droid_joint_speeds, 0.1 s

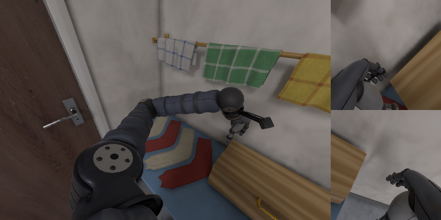R joints 69 63 -54 124 -119 88 -126, 501 -257 233, 0 0 -100, 100 0 0, 96, tips 15 -12 123, 21 106 124, 4 106 125, -13 107 122, -28 104 102. L joints 66 54 -52 119 55 -91 53, 529 230 223, 0 0 -100, -100 0 0, 59, tips 15 -10 125, 21 -84 126, 4 -84 125, -12 -85 122, -27 -87 110. Torso joints 634. Base. Head 58 35. Camera 97 75 603, 43 70 -57, 85 -53 0

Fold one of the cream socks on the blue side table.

[-0.01, 0.01, 0.00, 0.00, 0.00, -0.01, -0.01, 0.00, 0.000, 0.000, 0.000, 0.000, 0.000, 0.000, 0.000, 0.000, 0.000, 0.000, 0.000, 0.000, 0.000, 0.000, 0.000, 0.00, -0.01, 0.00, 0.00, 0.00, 0.00, 0.00, 0.38, 0.000, 0.000, 0.000, 0.000, 0.000, 0.000, 0.000, 0.000, 0.000, 0.000, 0.000, 0.000, 0.000, 0.000, 0.000, 0.000, 0.000, 0.000, 0.40, 0.00, 0.00]
